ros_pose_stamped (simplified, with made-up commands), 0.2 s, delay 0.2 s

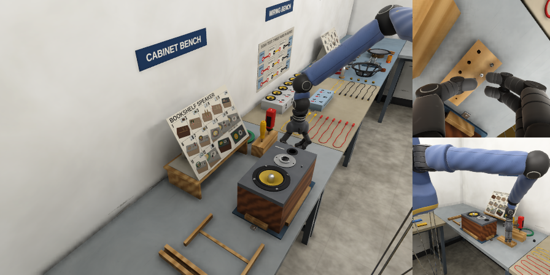R 555 -553 46, 0 0 -100, -88 -47 0, 14, tips 0 -19 158, 15 17 160, -15 17 160. Base. Camera 437 629 890, 40 -73 -56, -90 -44 -6
pose: {position: {x: 0.5547, y: -0.5527, z: 0.0460}, orientation: {x: -0.857, y: 0.516, z: -0.003, w: 0.000}}
gripper: {position: 0.0136}
thumb: {thumb_x: 0.0000, thumb_y: -0.0188, thumb_z: 0.1583}
index: {index_x: 0.0152, index_y: 0.0173, index_z: 0.1600}
middle: {middle_x: -0.0152, middle_y: 0.0173, middle_z: 0.1600}
base: {forward: 0.0000, left: 0.0000, turn_left: 0.000}

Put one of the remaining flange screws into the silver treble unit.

pose: {position: {x: 0.5544, y: -0.5526, z: 0.0264}, orientation: {x: -0.857, y: 0.516, z: -0.003, w: 0.001}}
gripper: {position: 0.0140}
thumb: {thumb_x: 0.0000, thumb_y: -0.0190, thumb_z: 0.1584}
index: {index_x: 0.0152, index_y: 0.0175, index_z: 0.1601}
middle: {middle_x: -0.0152, middle_y: 0.0176, middle_z: 0.1602}
